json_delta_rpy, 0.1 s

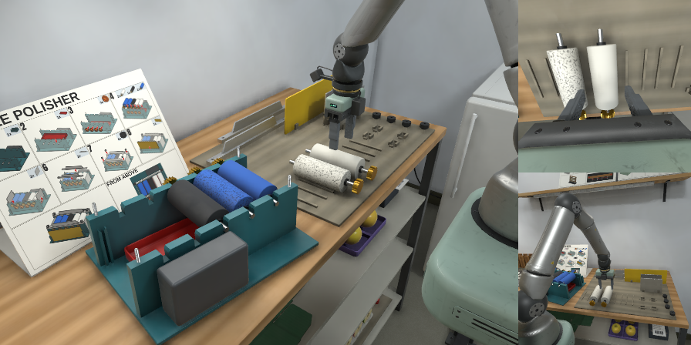R 467 -161 922, -1 0 -100, 0 -100 0, 66. Base. Camera 35 725 1408, 53 -67 -52, -79 -61 0

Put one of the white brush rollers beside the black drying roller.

{}
